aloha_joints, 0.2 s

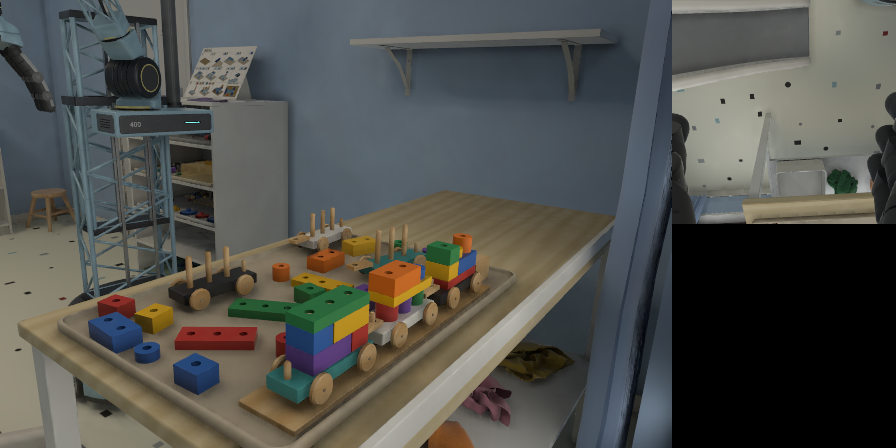R joints 64 29 22 94 -12 59 -128, 520 -504 305, 0 0 -100, 0 100 0, 152, tips 0 -92 176, 30 90 178, 0 90 178, -30 90 178. Torso joints 485. Base. Camera 1827 -786 357, -68 68 -26, 70 71 2
[1.113, 0.503, 0.385, 1.649, -0.211, 1.030, -2.234, 1.00, 0.000, -0.092, 0.176, 0.030, 0.090, 0.178, 0.000, 0.090, 0.178, -0.030, 0.090, 0.178, 0.485, 0.000, 0.000, 0.000]

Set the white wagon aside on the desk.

[1.110, 0.505, 0.383, 1.647, -0.214, 1.031, -2.231, 1.00, 0.000, -0.092, 0.176, 0.030, 0.090, 0.178, 0.000, 0.090, 0.178, -0.030, 0.090, 0.178, 0.485, 0.053, 0.000, 0.017]
